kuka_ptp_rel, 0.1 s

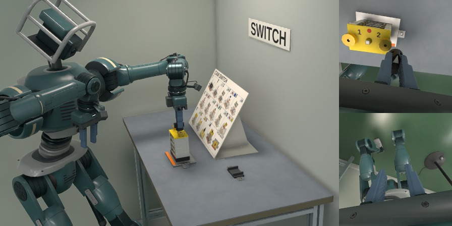R joints 111 41 -89 128 -59 92 -92, 276 -120 1023, -17 0 -99, 0 -100 0, 33. L joints 92 58 -81 116 96 -99 -75, 401 235 977, 1 0 -100, 71 -70 1, 14. Torso joints 347. Base. Camera 1269 -998 1586, -56 75 -35, 82 57 -7

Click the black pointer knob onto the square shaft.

R: PTP_REL {A1 -0.01, A2 -0.02, A3 -0.01, A4 -0.08, A5 0.00, A6 0.03, A7 -0.05}
L: PTP_REL {A1 0.00, A2 2.93, A3 -0.25, A4 1.86, A5 0.07, A6 0.36, A7 -0.04}
L: GRIP(0.0)
